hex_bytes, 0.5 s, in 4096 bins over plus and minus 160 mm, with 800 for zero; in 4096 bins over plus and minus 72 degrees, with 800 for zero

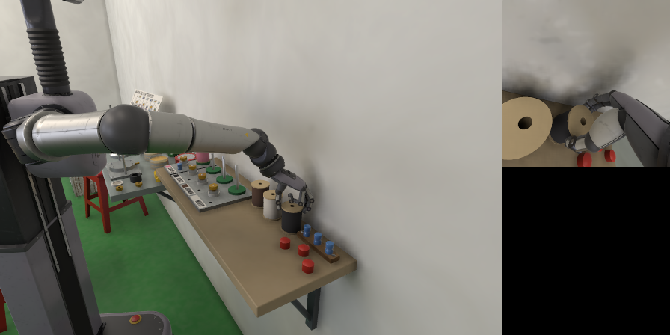R 105 395 696, 0 100 0, 99 0 -13, 52, tips 12 7 105, 20 71 106, 5 71 106, -8 34 55. Base. Camera 462, 0 38 93, 100 1 0

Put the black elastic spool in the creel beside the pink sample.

7FF80180A80080080098F80C8A47E77F57D27F37FF7C87E78017F77EC800800800
